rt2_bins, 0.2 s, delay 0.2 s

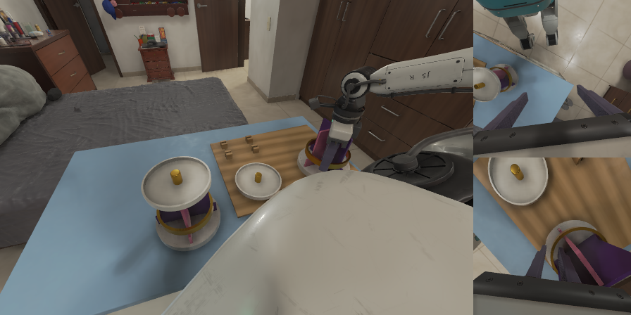R 172 -589 78, 1 -1 -100, 20 -98 1, 30. L 432 88 316, 0 0 -100, 0 100 0, 128. Base. Head -52 42. Camera 121 -66 502, 46 -59 -67, -79 -61 0

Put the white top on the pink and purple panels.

0 128 128 132 128 128 128 178 128 128 128 128 128 128 0 128 128 128 128 128
